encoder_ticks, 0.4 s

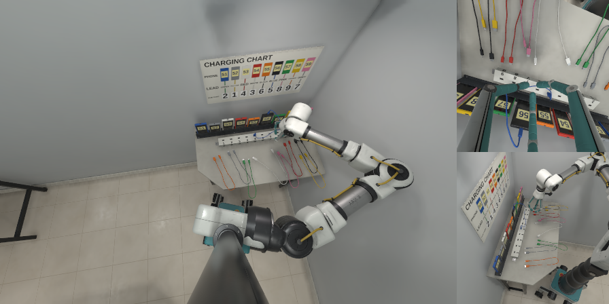R joints 101 54 -105 123 86 -75 -29, 537 -189 177, 14 7 -99, -15 99 5, 19, tips 0 -16 199, 14 8 199, -14 8 199. Torso joints 431. Base. Camera 37 2 1080, 35 8 -93, 20 -98 -1
3200,2663,858,3449,3025,1194,1715,19,0,-16,199,14,8,199,-14,8,199,431,0,0,2048

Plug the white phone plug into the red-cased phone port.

3105,2665,810,3444,2925,1254,1761,19,0,-16,199,14,8,200,-14,8,199,432,0,0,2048
